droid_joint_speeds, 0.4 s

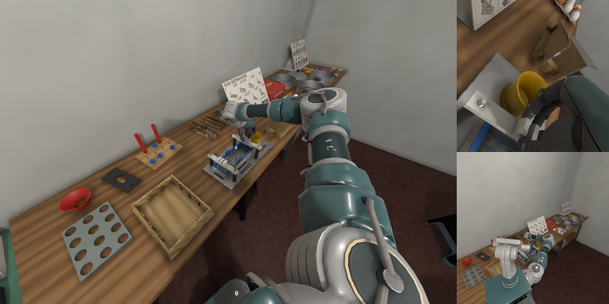R joints 99 56 -121 77 -117 79 -80, 574 -477 110, -12 -3 -99, 27 -96 0, 17, tips 15 31 125, 24 63 125, 6 62 125, -10 43 56, -22 42 51. Torso joints 743. Base. Head -35 45. Camera 121 -51 626, 58 -40 -71, -57 -82 0

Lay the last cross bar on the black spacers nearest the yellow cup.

[-0.01, -0.01, 0.00, -0.01, 0.00, 0.00, 0.01, 0.98, 0.000, 0.000, 0.000, 0.000, 0.000, 0.000, 0.000, 0.000, 0.000, 0.000, 0.000, 0.000, 0.000, 0.000, 0.000, 0.000, 0.000, 0.000, 0.000, 0.00, 0.00]
